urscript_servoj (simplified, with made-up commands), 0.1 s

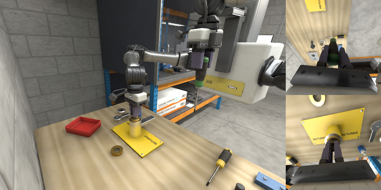R joints 98 32 -104 99 -85 79 -123, 532 -127 132, 1 0 -100, 15 -99 0, 9. L joints 141 25 -114 111 134 -79 155, 393 70 366, -1 2 -100, -99 12 1, 28. Torso joints 324. Base. Camera 804 343 426, -52 -78 -36, -84 55 2
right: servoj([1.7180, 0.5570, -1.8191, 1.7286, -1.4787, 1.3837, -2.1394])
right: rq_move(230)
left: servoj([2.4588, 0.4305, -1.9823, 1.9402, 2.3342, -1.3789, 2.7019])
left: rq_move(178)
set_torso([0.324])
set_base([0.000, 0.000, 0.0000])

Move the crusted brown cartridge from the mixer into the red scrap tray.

right: servoj([1.7482, 0.5600, -1.7980, 1.7245, -1.4472, 1.4173, -2.1490])
right: rq_move(255)
left: servoj([2.4580, 0.4291, -1.9824, 1.9378, 2.3332, -1.3784, 2.7013])
left: rq_move(255)
set_base([0.000, 0.000, -0.0002])
